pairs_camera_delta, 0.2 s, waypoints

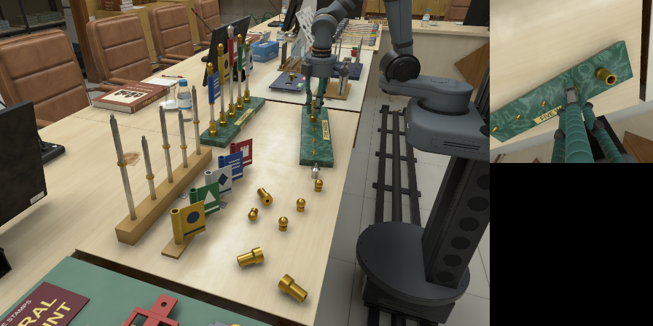R 251 -186 1226, 0 85 52, -8 -52 85, 27. Base. Camera 535, 0 -86 -52

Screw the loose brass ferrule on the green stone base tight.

rotation rx=-0.4 ry=-23.7 rz=-14.9 | base forward=+0 left=+0 turn_left=+0.0
